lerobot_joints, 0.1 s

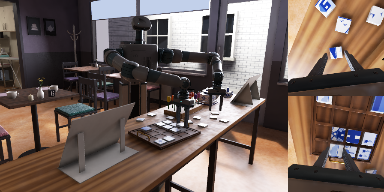R joints 83 0 -101 70 -93 77 140, 637 94 787, 0 0 -100, -94 -35 0, 51. L joints 72 86 -94 118 77 -70 14, 412 520 779, 0 0 -100, -34 -94 0, 68. Torso joints 666. Base. Camera 1804 -591 1276, -91 33 -23, 34 94 1
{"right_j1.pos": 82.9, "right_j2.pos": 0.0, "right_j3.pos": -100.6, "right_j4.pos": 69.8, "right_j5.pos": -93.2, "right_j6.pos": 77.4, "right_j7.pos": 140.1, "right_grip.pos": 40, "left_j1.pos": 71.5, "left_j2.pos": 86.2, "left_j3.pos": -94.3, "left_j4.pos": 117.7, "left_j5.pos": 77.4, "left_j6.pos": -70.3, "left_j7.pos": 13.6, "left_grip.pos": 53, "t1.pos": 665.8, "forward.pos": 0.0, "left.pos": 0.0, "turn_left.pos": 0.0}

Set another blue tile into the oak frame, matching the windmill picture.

{"right_j1.pos": 82.6, "right_j2.pos": -1.4, "right_j3.pos": -100.9, "right_j4.pos": 66.9, "right_j5.pos": -92.1, "right_j6.pos": 78.9, "right_j7.pos": 138.7, "right_grip.pos": 33, "left_j1.pos": 71.1, "left_j2.pos": 85.9, "left_j3.pos": -94.7, "left_j4.pos": 117.3, "left_j5.pos": 77.0, "left_j6.pos": -69.6, "left_j7.pos": 13.7, "left_grip.pos": 54, "t1.pos": 665.8, "forward.pos": 0.0, "left.pos": 0.0, "turn_left.pos": 0.0}
